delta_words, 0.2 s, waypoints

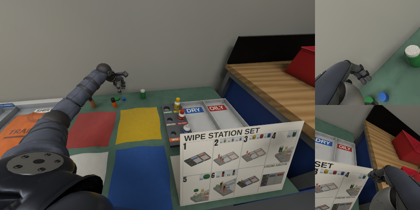R 403 234 111, 0 100 0, 41 0 91, 96, tips 15 -12 123, 21 106 124, 4 106 125, -13 107 122, -28 104 102. L -250 470 641, 0 100 -1, -8 -1 -100, 44, tips 15 -17 125, 23 -76 126, 6 -76 126, -10 -40 66, -21 -39 59. Base. Head 24 44. Camera 566, 0 69 72, 100 0 0

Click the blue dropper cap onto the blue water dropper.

R right 0 L left 1 down 33 tipaway 0 open 1t500500500i500500500l499500499 B500500500 E500500
